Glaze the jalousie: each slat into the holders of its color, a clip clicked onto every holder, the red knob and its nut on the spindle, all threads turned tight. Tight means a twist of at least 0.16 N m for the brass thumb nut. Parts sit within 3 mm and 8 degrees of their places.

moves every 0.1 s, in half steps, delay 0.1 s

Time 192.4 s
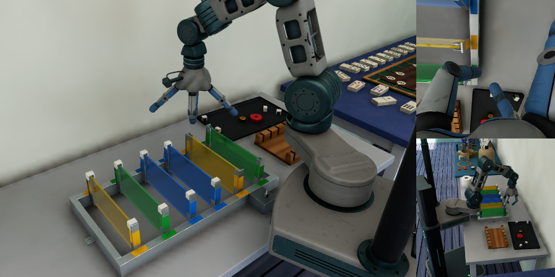C532 R492641508500600499500501600027t500477657i624500638m500523657r376500638e544538476

R546528565502464501500
R543532563502464501500
R541540559503464499500
R538546555501464498500
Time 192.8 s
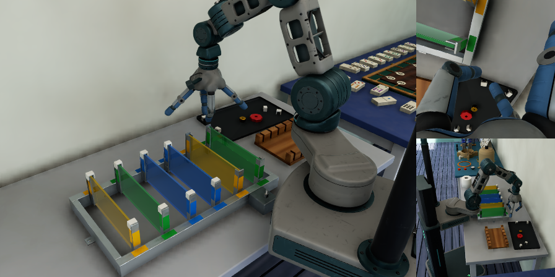C532 R502647522500600499473500596027t500477657i624500638m500523657r376500638e547540484

R538550552500464500500
R530546543502468501500
R519538526502476501500
R508524510500488500500
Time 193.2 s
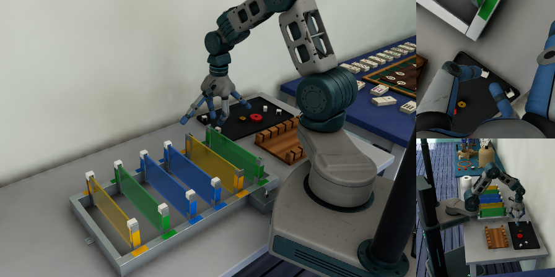C532 R510657533500600499450500586027t500477657i624500638m500523657r376500638e547545492

R502510504500496500500
hold
hold
hold
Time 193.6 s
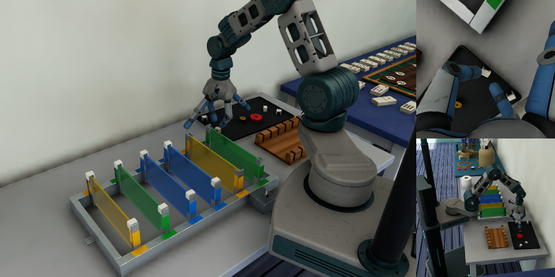C532 R511660534500600500444500583027t500477657i624500638m500523657r376500638e547547494

R500510500
R499520502501502498500
R498524503
R497520505
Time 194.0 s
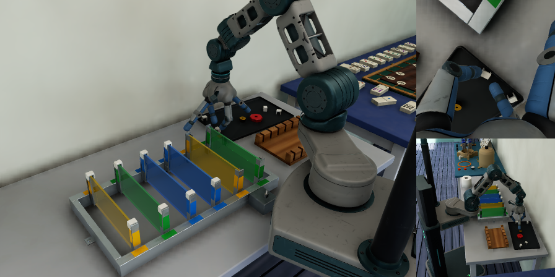C532 R511663534501600500445500584027t500477657i624500638m500523657r376500638e546548495

R497514505
R495508508
R492506509
R492506509t500505500m500495500
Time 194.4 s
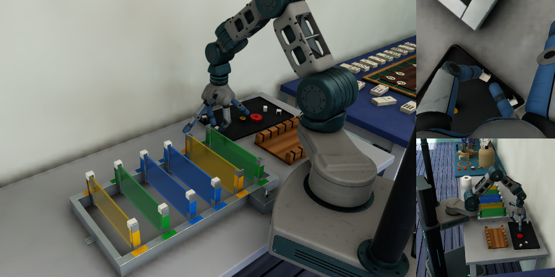C532 R510666536501600500445500584027t500477657i624500638m500523657r376500638e544550497

R495506508
R497506505t500505500m500495500
Rt500505500m500495500
Rt500501500m500499500
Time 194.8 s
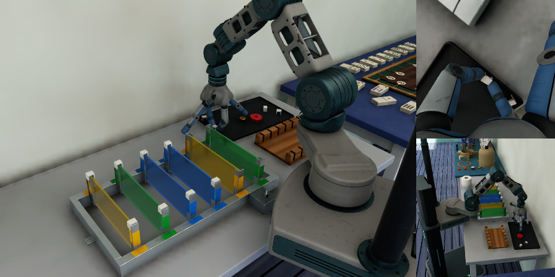C532 R509667537501600500445500584017t500482658i624500638m500518658r376500638e543551498

Rt500511494i497500503m500483491r503500503
R502498501t500520487i494500505m500469479r506500506
R502492501t500522486i493500506m500466476r507500506
R500484500i493500505m500467477r507500506
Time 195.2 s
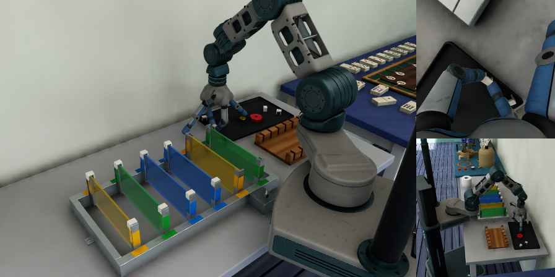C532 R509667537501600500445500584012t500485656i620500641m500516657r379500641e543551498

Rt500521487i493500505m500465475r507500505
Ri493500505m500464474r507500505
Ri493500505r507500505
Ri493500505r507500505
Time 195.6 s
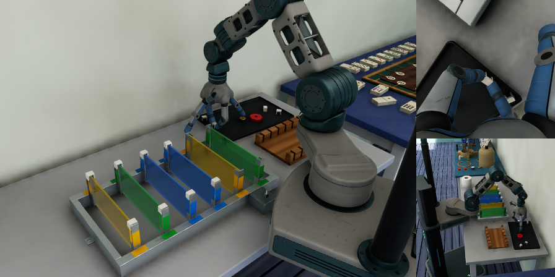C532 R509665537501600500445500584012t500486656i612500647m500516657r388500648e543550498

R500496500i493500504r507500505
R500484500500502500500i493500504r505500503
R499470497500506500500i493500504r501500500
R495462485501518498500i493500504r498500499
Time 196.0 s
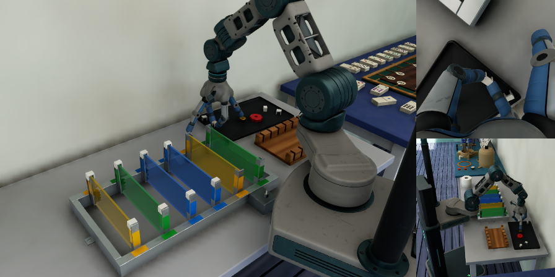C532 R509663537500600500446500584012t500486656i604500652m500516657r395500653e544550497

R489460472501530498500r501500500
R484462462501536498500e504478467
R483466456500536496500e503482469
R483468456500536496500r504500502e499482468
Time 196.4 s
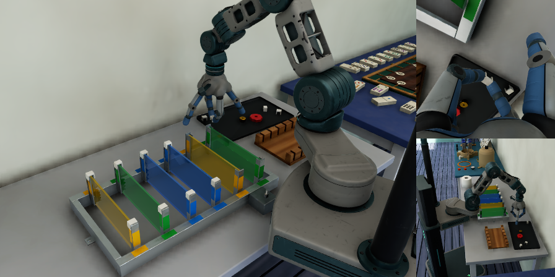C532 R506655531502600501466500594012t500486656i599500656m500516657r396500653e545545491

R483470456499536497500r505500502
R481470455499536497500
R481472455499536497500r504500502
R481474452499538497500
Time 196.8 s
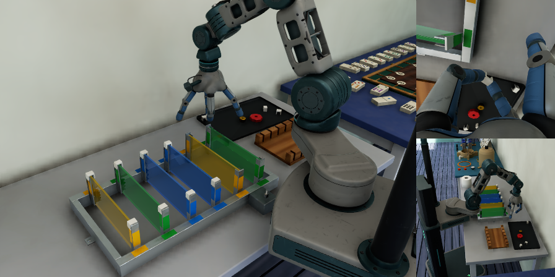C532 R503648522504600500492500600011t500486656i598500656m500516657r401500655e545541484

R481476452499538497500
R482476450499536497500
R481476452499536497500
R482476450498536496500
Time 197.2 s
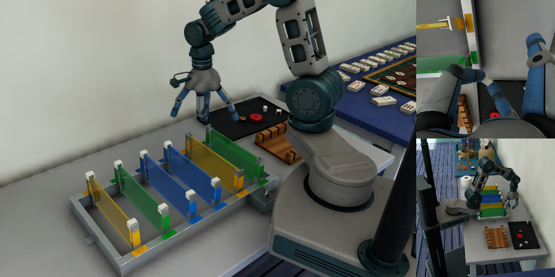C532 R498643511506600499520500598011t500486656i598500656m500516657r402500656e544538478

R481476452498536496500
R481476452498536496500
R482478450498536496500
R482486450499536497500
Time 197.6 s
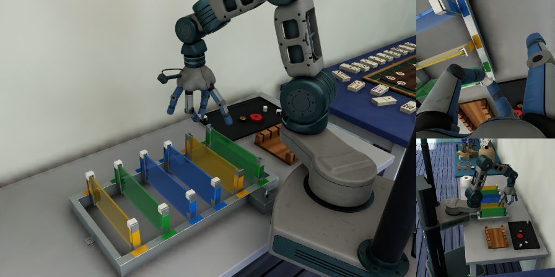C532 R494638501508600496545500589011t500486656i598500656m500516657r402500656e543536472

R480496449498538499500
R480506449497538498500
R482518453497534498500
R488524471498528499500
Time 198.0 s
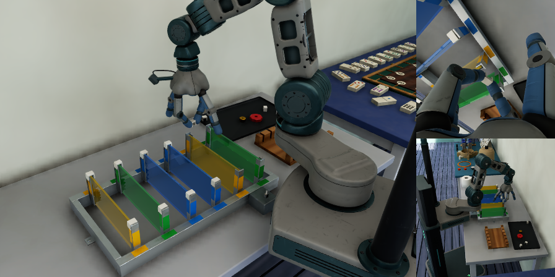C532 R490637490508599493568500573011t500486656i598500656m500516657r402500656e541535468

R494524487498522499500
R499516497
Rt500520488m500464473
hold
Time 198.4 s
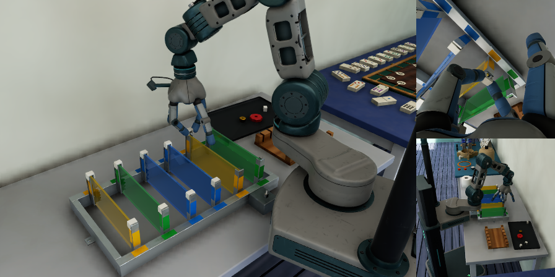C532 R489641487508599491577500564011t500486656i598500656m500516657r402500656e538536468

R500500500500500500500
R500500500500502500500
R500504500500506500500t500521487m500463472
R500506500500510500500
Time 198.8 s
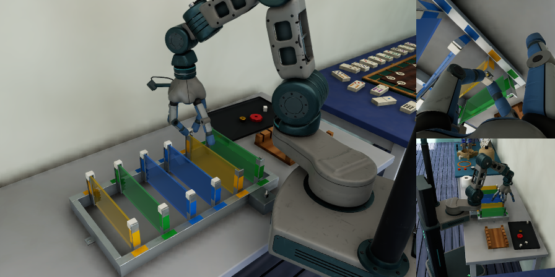C532 R489641487507599491577500563011t500486656i598500656m500516657r402500656e538536467

R500510500500510500500
R500512500
R500516500
R499518502t500522487m500462471
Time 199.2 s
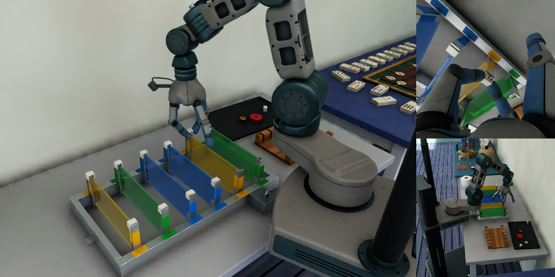C532 R489643487507599491580500559011t500485656i598500656m500516656r402500656e537536468

R499514502
R500510500t500522486
R498510499
R498512499m500463471
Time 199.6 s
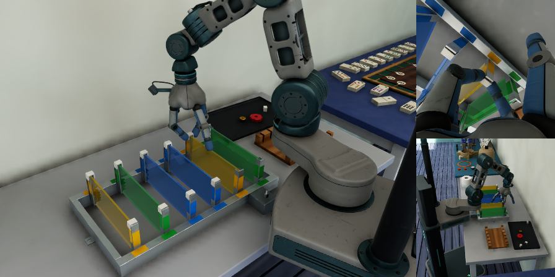C532 R489646487507599491581500559011t500485656i598500656m500516656r402500656e536536468

hold
Rt500523486m500462470
Rt500524485m500461468
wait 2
R499504497t500513493m500478486
R499500497t500501500m500500501
R501500498t500498500m500502500
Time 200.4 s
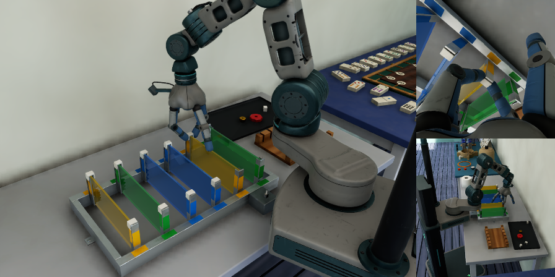C532 R489646487507599491581500559011t500485656i598500656m500516656r402500656e535537469

R501496498t500496500m500503500
R501478498t500492500i507500496m500506499r492500496e517496499
R500458500500498500500t500491501i515500491m500508500r485500491
R502458508502492501500t500494501i520500487r485500491
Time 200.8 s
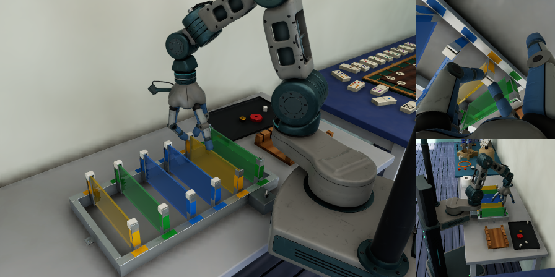C532 R489644487507599491580500559021t500481656i599500655m500520657r401500655e537536468

R503470518502484501500t500499501i520500485m500502501r480500485
R503480537502476501500t500507498i511500491m500489496r488500491
R507486552502468501500t500503500i507500494m500497500r490500492
R509496560502464501500t500504498i502500498m500493497r496500497
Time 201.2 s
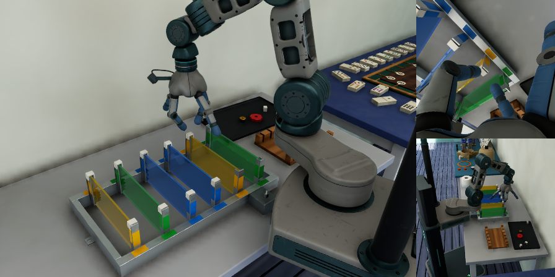C532 R489637491507599493573500568028t500477657i621500641m500524657r380500642e541535468

R508506562501462503500t500513494i498500502m500481490r503500503
R508516562501464503500t500502499i501500500m500497499r500500499
R508520562503464502500t500507497i497500503m500489495r502500502
R507520559503464502500t500495503i501500499m500507504r498500498
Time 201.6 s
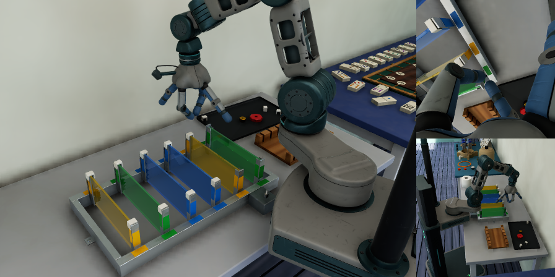C532 R491638504507600495553501585004t500487653i622500640m500510651r379500641e540537474

R507520559502464504500t500503499i497500503m500496499r501500501
R507520559501464503500t500492504i503500497m500512506r498500498
R509522560501462503500m500510505r498500498
R507522559502462504500
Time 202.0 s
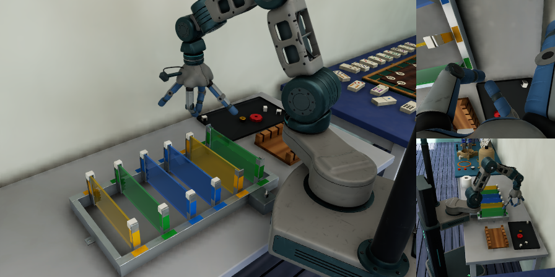C532 R493642517506600497528501596008t500485654i621500641m500512653r378500640e539541481

R509522560502464504500
R507520559501464503500
R507522559501464503500
R507524559501464503500
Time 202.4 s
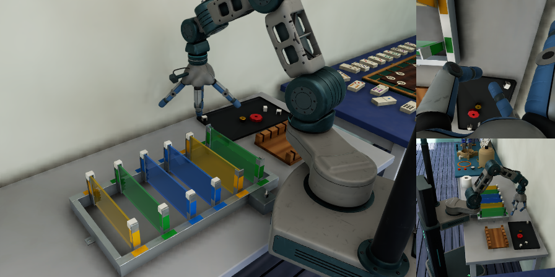C532 R495647530505600499501501600023t500479657i624500638m500521657r376500638e538545488

R509524558502464504500
R509526558501464503500
R507528556501464503500
R508530555500464504500
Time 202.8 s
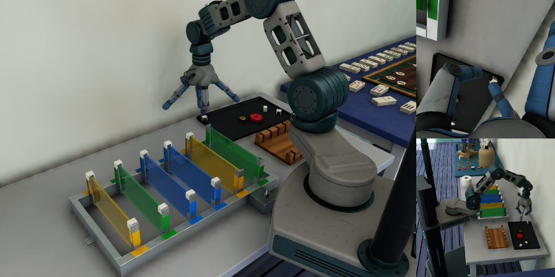C532 R497652542503600500474500597023t500479657i624500638m500521657r376500638e537551496

R507530552500464504500
R505530536501470503500
R502526523502480501500
R501514510500490500500
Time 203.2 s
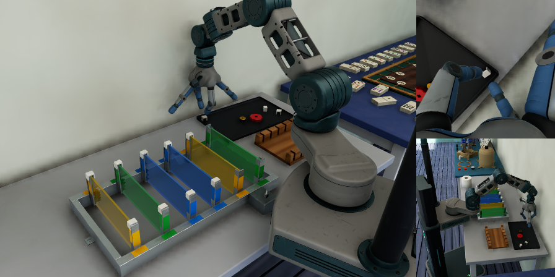C532 R498658553500600500450500587023t500479657i624500638m500521657r376500638e537558504

R501504503
hold
hold
R502510494502502501500
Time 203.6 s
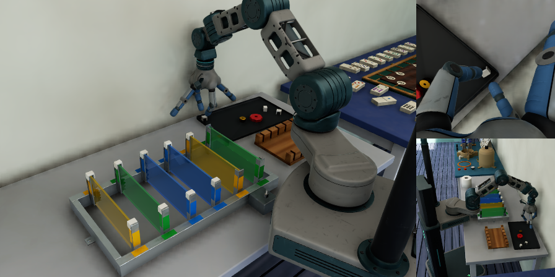C532 R498660554500600500446501584023t500479657i624500638m500521657r376500638e537559505

R504522490
R503526492500502500500
R500526496t500504500m500496500e501514506
R502520494
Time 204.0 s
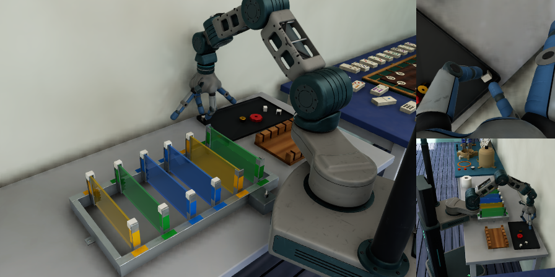C532 R499664553500600500447500585023t500479657i624500638m500521657r376500638e537560505

R507512493t500504500m500495500
Rt500504500m500495500
Rt500501500m500499500
Rt500504498i499500501m500494497r502500502
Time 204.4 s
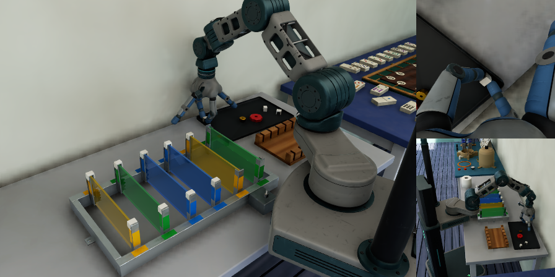C532 R500667552500600500448500585014t500483657i624500638m500516657r376500638e537561505

Rt500507496i495500504m500489494r507500506
Rt500509496i493500506m500487493
R498498499i493500506m500488494r507500506
R498486499t500507497i493500505r507500505
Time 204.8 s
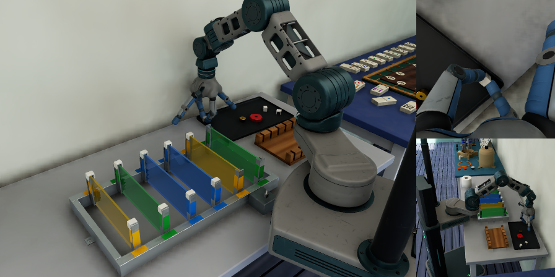C532 R500667552500600500448500585009t500486656i620500642m500514656r381500642e537561505

R504474498i493500505r507500505
R525468490i493500505r507500505
R551474480i493500505r507500505
R565494475i493500505r507500505
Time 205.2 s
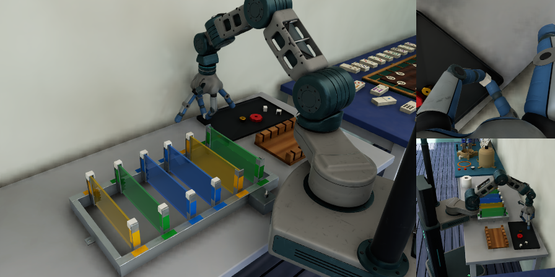C532 R501663551500600500448500585009t500486656i612500648m500514656r389500648e539557504

R563516476i493500504
R540528485r502500501
R516528494r498500499
R502518497i496500502
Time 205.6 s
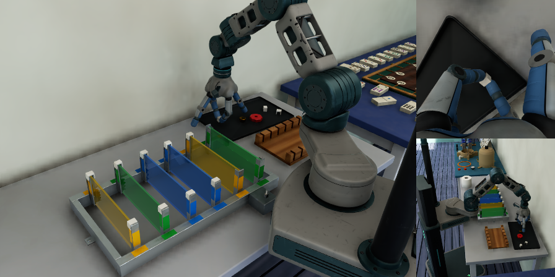C532 R513664546500600500448500585009t500486656i604500653m500514656r395500653e547553502

Ri495500502r500500499
R500500500r499500499
hold
Ri498500501r504500502
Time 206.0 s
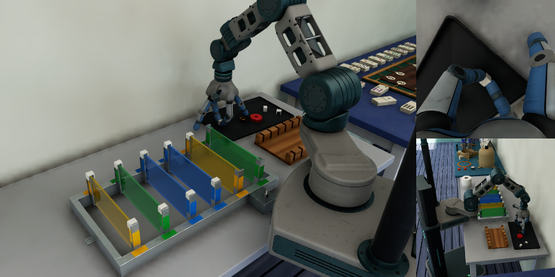C532 R514667546500600500448500585009t500486656i599500655m500514656r394500652e546554502

hold
Rt500505498m500491496r503500502
Rt500502499i501500500m500497499r498500499
R500502500t500499500m500501500r496500498
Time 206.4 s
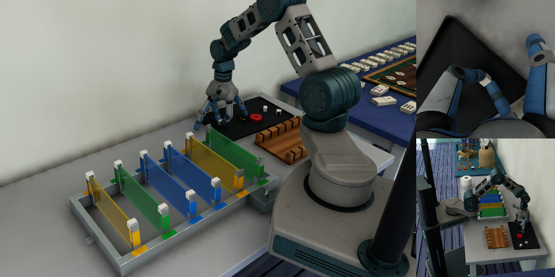C532 R513667546500600500448500585009t500486656i597500656m500514656r397500653e546554502

Rt500497500m500503500
Rt500495500m500505500
R500498500t500490500i512500493m500510500r491500494
R500492500i518500488r490500493
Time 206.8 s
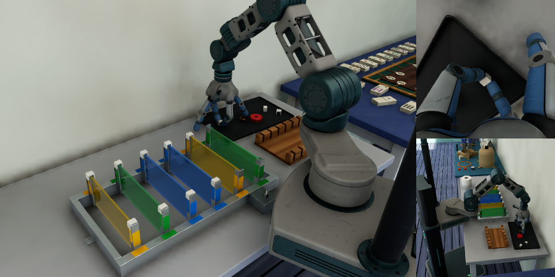C532 R513667546500600500448500585015t500483657i599500656m500517657r393500651e546554502

R500474500t500494501i518500488r491500493
R500460500t500498501i513500490r493500494
R500470500i510500493r493500494
R500488500r493500494
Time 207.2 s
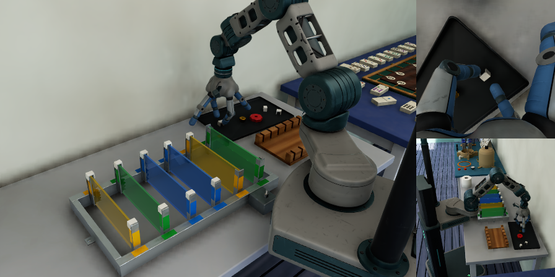C532 R513662546500600500448500585032t500474657i617500644m500526657r383500644e547551501

Ri504500497
hold
R500500500500498500500i501500499
R500500500500490500500
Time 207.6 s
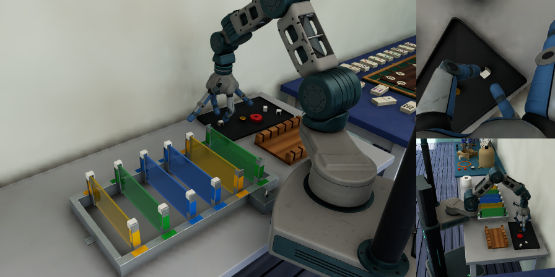C532 R513661546500600500448500585033t500474658i624500639m500526657r376500639e548551500

R500500500500480500500t500501500
R500498500500472500500t500505498i499500500m500494498r501500501
R500498500500466500500t500502500i500500499m500498501r500500499
R500498500500464500500t500505498i498500501m500493498r501500501
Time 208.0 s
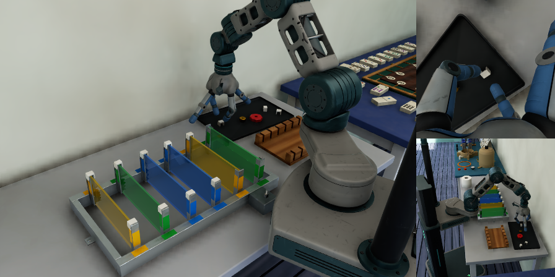C532 R513660546500600500437500578030t500476657i624500638m500525657r376500638e548551500

R500498500500464500500t500499501i501500499m500502501r499500499
R500498500500464500500i500500501m500502501
R500498500500464500500i501500499
R500498500500464500500
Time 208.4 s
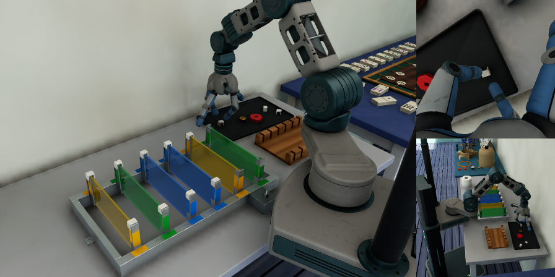C532 R513660546500600500418500558027t500477657i624500638m500523657r376500638e549551500

R500498500500464500500
R500500500500464500500
R500500500500466500500
R500500500500466500500
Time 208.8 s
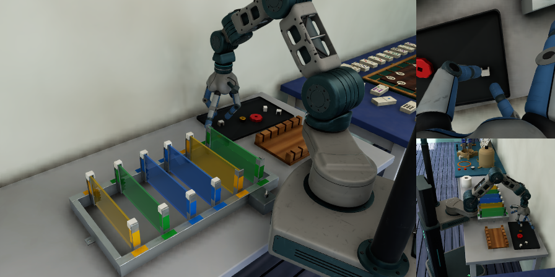C532 R513660546500600500406500534029t500476658i624500638m500524658r376500638e549551500

R500500500500464500500
R500502500500464500500e509506501
R500502500500464500500
R501502498500464500500
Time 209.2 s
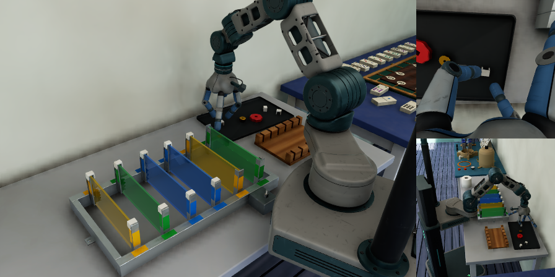C532 R513660546500600500400500508029t500476658i624500638m500524658r376500638e550552500

R500502500500466500500
R500500500500466500500
R500500500500466500500
R498500499500468500500
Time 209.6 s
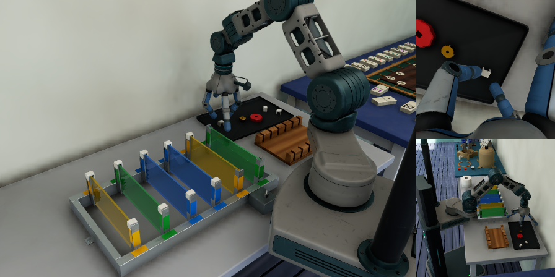C532 R514660546500600500402500482029t500476658i624500638m500524658r376500638e551553501

R498500499500474500500
R500498500500484500500
hold
hold
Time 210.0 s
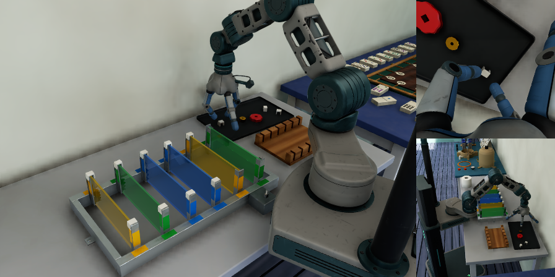C532 R513660546500600500407500463029t500476658i624500638m500524658r376500638e551553501

hold
R502506501500490500500
R503512499500480500500
R501518498500478500500
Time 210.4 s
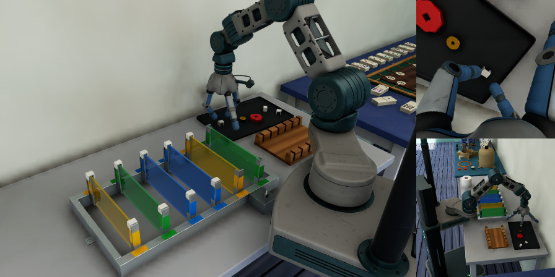C532 R513661546500600500408500460029t500476658i624500638m500524658r376500638e551553501

R501522498502482501500t500505500m500495500
R500526500502490501500
R500526500500496500500t500505500m500495500
R500516500t500505500m500495500
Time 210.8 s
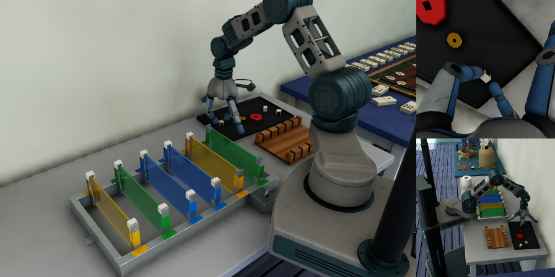C532 R514665546500600500414500449022t500480658i624500638m500521658r376500638e550555502

Rt500505500m500495500
Rt500505497m500492496r501500501
R500498500t500513492i497500503m500479488r504500503
R500484500t500514491i493500506m500477485r507500506
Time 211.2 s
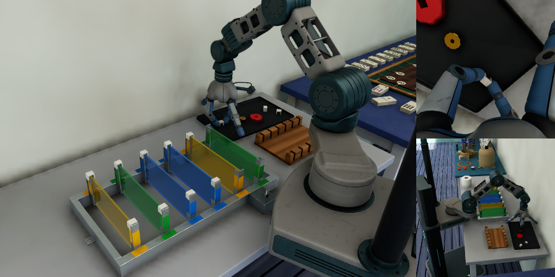C532 R514667546500600500414500448015t500484658i624500638m500518658r376500638e549556503

R498466496t500513493i493500506m500479488r507500506
R496448481498498499500t500519489i493500506m500470480r507500505
R491436459497496498500t500521487i493500505m500467477r507500505
R487432435495492497500i493500505m500466476r507500505
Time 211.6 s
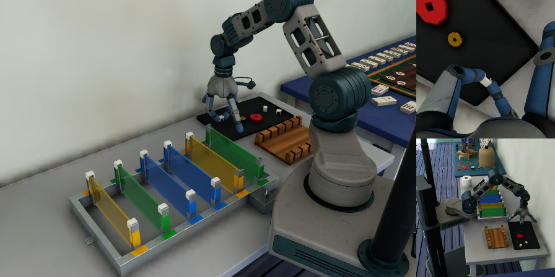C532 R513661544500600500415500448012t500485656i617500644m500516657r383500644e551552500

R483432418495492497500t500521487i493500505r507500505
R480438409493492496500i493500505m500466475r507500505
R480442404493492496500t500522487i493500505r507500504
R478446403493490496500t500522486i496500502r507500504
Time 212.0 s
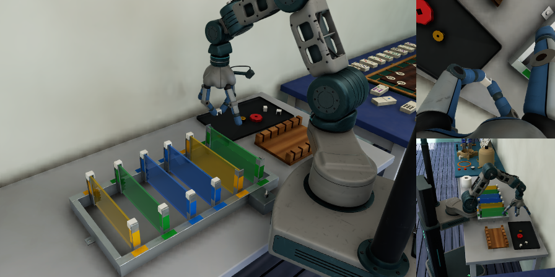C532 R510647528502600497417500444011t500485656i609500650m500516657r392500650e554543489

R480452404493490496500i500500499m500465474r506500503e514480455
R481474407493492496500i503500498r506500503e508488465
R482500416493494496500
R487520442495494497500
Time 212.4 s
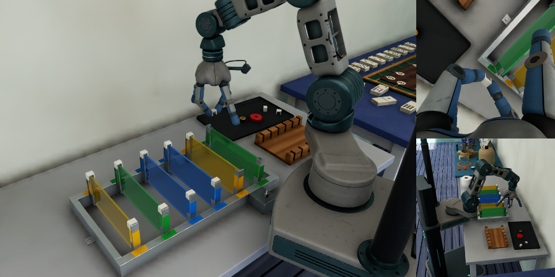C532 R506637508505600493421500439011t500486656i607500652m500516657r399500654e556538478

R492528471497496498500
R498518492
R501506498
hold
